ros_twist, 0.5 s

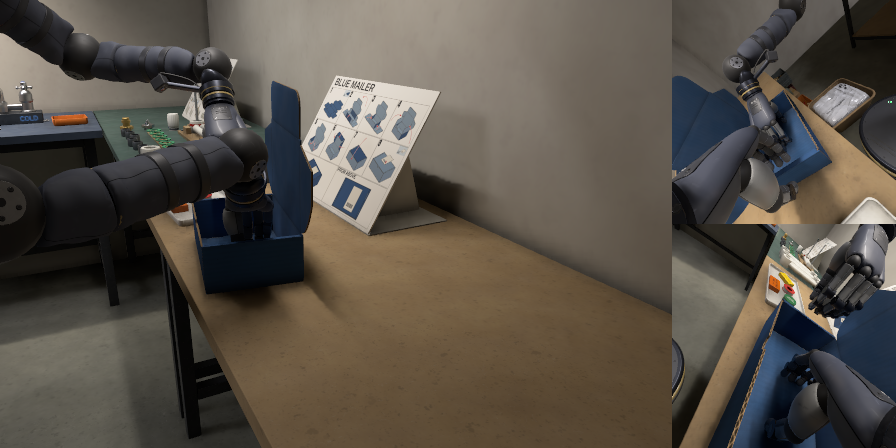R 474 -104 817, 1 0 -100, 33 94 1, 62, tips 15 8 124, 21 85 125, 4 86 125, -13 86 121, -28 88 109. L 488 53 910, 1 -1 -100, 12 99 -1, 29, tips 15 -25 124, 21 -68 125, 4 -69 126, -12 -69 122, -27 -72 109. Base. Camera 248 -892 1170, 43 84 -34, 89 -45 1

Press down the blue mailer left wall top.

right_twist: {linear: {x: 0.000, y: 0.000, z: 0.000}, angular: {x: 0.00, y: 0.00, z: 0.00}}
right_gripper: {position: 0.063}
right_thumb: {thumb_x: 0.000, thumb_y: 0.000, thumb_z: 0.000}
right_index: {index_x: 0.000, index_y: 0.000, index_z: 0.000}
right_middle: {middle_x: 0.000, middle_y: 0.000, middle_z: 0.000}
right_ring: {ring_x: 0.000, ring_y: 0.000, ring_z: 0.000}
right_little: {little_x: 0.000, little_y: 0.000, little_z: 0.000}
left_twist: {linear: {x: 0.005, y: 0.008, z: -0.043}, angular: {x: 0.00, y: 0.00, z: 0.00}}
left_gripper: {position: 0.029}
left_thumb: {thumb_x: 0.000, thumb_y: 0.000, thumb_z: 0.000}
left_index: {index_x: 0.000, index_y: 0.000, index_z: 0.000}
left_middle: {middle_x: 0.000, middle_y: 0.000, middle_z: 0.000}
left_ring: {ring_x: 0.000, ring_y: 0.000, ring_z: 0.000}
left_little: {little_x: 0.000, little_y: 0.000, little_z: 0.000}
cmd_vel: {linear: {x: 0.000, y: 0.000}, angular: {z: 0.000}}
